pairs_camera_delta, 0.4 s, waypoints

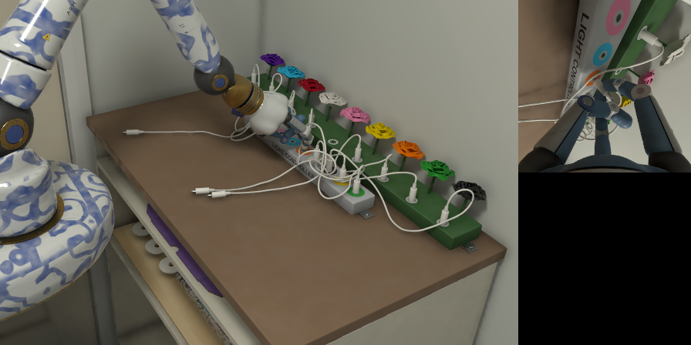R 91 -70 1337, 69 43 59, 64 -74 -21, 17, tips 0 28 102, 11 0 144, -11 -2 143. Base. Camera 1585, 4 -83 -55

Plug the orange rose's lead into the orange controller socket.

position x=-2 y=+8 z=+4 grip=-3 thumb thumb_x=+0 thumb_y=+0 thumb_z=+1 index index_x=-19 index_y=-4 index_z=-11 middle middle_x=+18 middle_y=-1 middle_z=-9 | base forward=+0 left=+0 turn_left=+0.0
